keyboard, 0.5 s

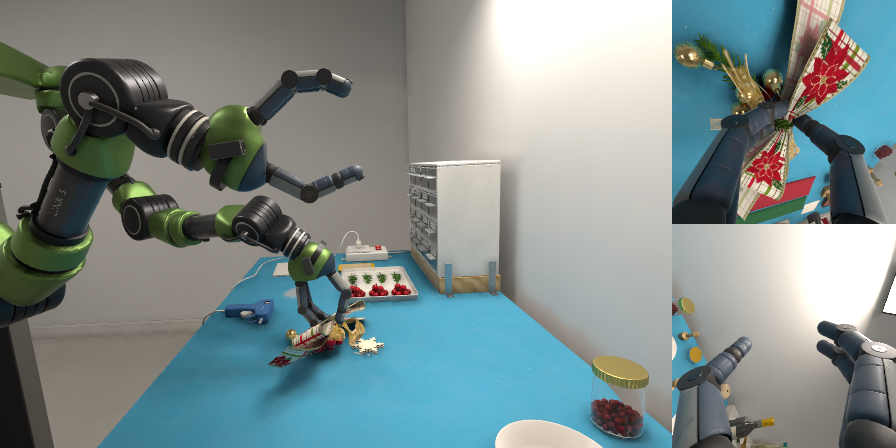R 9 -31 404, 99 -10 4, -10 -99 -4, 72, tips 0 -45 146, 12 44 146, -12 44 146. L -28 297 663, 26 96 -9, 96 -26 -3, 6, tips 0 16 145, 12 0 145, -12 -12 147. Camera 364, -1 17 99, 100 6 0

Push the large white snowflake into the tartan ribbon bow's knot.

R> x1 L> x6
